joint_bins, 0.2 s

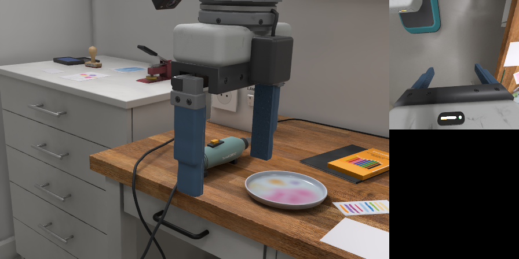R joints -49 13 92 0 74 48, 384 375 222, 0 0 -100, -2 100 0, 101. Torso joints 306. Camera 596 67 366, -61 74 -30, 76 64 3

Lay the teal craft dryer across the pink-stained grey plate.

112 131 126 124 124 124 195 128
